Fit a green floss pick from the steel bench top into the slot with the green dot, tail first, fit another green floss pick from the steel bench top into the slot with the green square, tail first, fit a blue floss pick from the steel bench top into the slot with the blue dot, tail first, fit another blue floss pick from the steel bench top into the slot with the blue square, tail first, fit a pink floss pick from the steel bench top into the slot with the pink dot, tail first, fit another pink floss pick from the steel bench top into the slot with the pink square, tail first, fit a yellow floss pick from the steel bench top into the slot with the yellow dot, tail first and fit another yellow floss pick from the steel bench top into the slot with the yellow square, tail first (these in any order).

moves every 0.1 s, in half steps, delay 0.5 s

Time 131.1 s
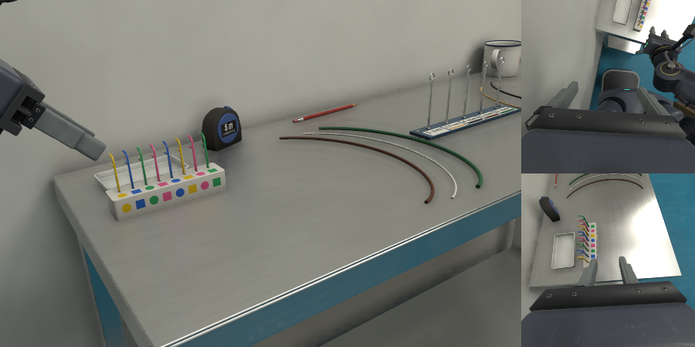C523 R453546377560571537551501414040e433448304 L387485386513598511564500423110e318443333

hold
hold
hold
hold
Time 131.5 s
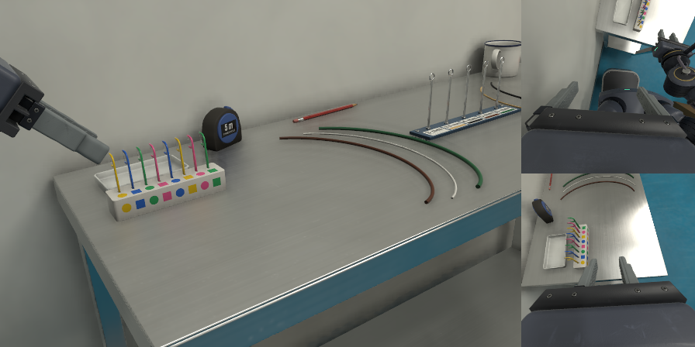C523 R456545371561571536551500414040e434446298 L387485386513598511564500423110e318443333

hold
hold
hold
hold
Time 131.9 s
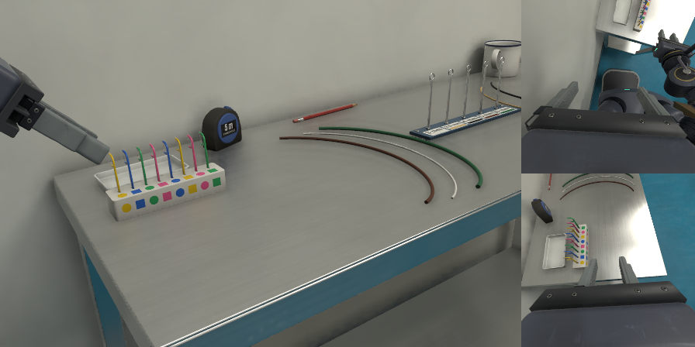C523 R456545371561571536551500414040e434446298 L387485386513598511564500423110e318443333

hold
hold
hold
hold
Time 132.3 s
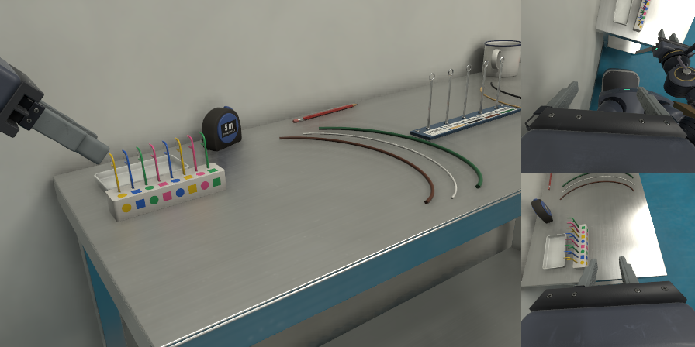C523 R456545371561571536551500414040e434446298 L387485386513598511564500423110e318443333

done
